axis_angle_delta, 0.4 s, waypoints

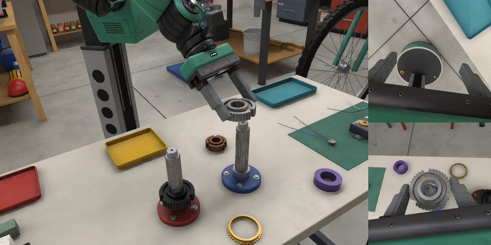R 622 -606 189, 64 -32 -70, -45 -89 0, 69. L 577 -25 257, 0 0 -100, 0 -100 0, 110. Camera 717 -1095 457, -34 79 -52, 93 35 -7

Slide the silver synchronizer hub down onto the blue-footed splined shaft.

right position: 1.1 0.2 -1.5; rotation: 0.63 0.75 0.18 0.1; gripper: 5.9
left position: 0.0 0.0 0.0
